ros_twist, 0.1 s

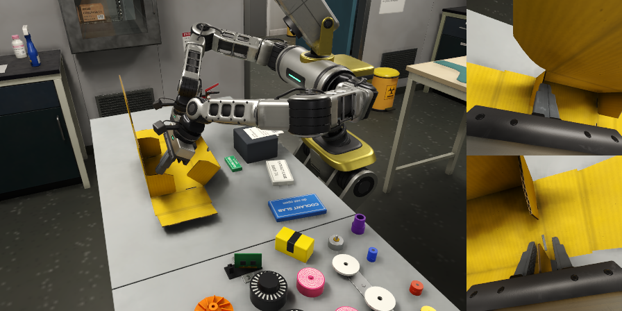R 487 -115 25, 31 1 -95, 0 -100 -1, 30. L 570 113 91, 56 -19 -81, -3 -98 21, 0. Base. Camera 659 970 623, -28 -81 -51, -94 34 -2

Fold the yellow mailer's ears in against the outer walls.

right_twist: {linear: {x: 0.084, y: -0.001, z: 0.004}, angular: {x: -0.02, y: -0.09, z: 0.01}}
right_gripper: {position: 0.030}
left_twist: {linear: {x: 0.000, y: 0.000, z: 0.000}, angular: {x: 0.00, y: 0.00, z: 0.00}}
left_gripper: {position: 0.000}
cmd_vel: {linear: {x: 0.000, y: 0.000}, angular: {z: 0.00}}
